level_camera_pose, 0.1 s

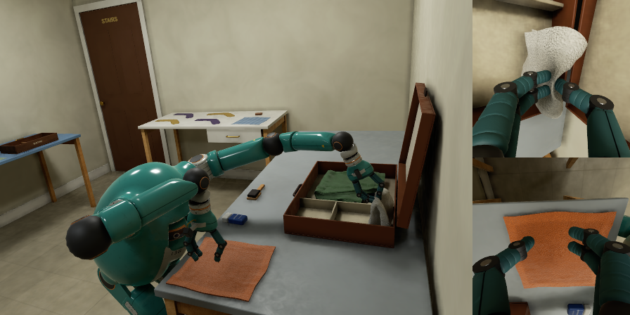R -146 576 866, -1 100 -1, -92 0 38, 46, tips 0 -32 145, 12 31 146, -12 31 147. L 436 575 1125, 43 88 -18, 81 -47 -36, 2, tips 0 12 144, 12 -8 145, -12 -7 145. Base. Camera 1506, -3 31 95, 99 10 0
R463644466499600499408500538046t500500500i500500500m500500500 L609644531543588482581453464002t500500500i500500500m500500500 B500500500

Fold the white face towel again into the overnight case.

L607646532541589482582455464000t500471482i500523487m500522487
